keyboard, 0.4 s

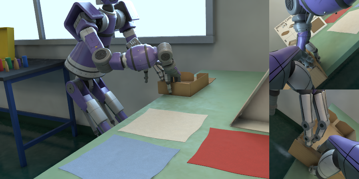R 148 407 1398, -6 99 -11, 50 13 85, 3, tips 16 44 123, 22 62 124, 4 62 123, -13 61 120. L 74 361 1474, 15 98 -14, -71 21 67, 96, tips 15 12 123, 21 -106 124, 4 -106 125, -13 -107 121. Base. Camera 1228, -2 27 96, 100 8 0

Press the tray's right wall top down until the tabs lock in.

R> x3 L> f11
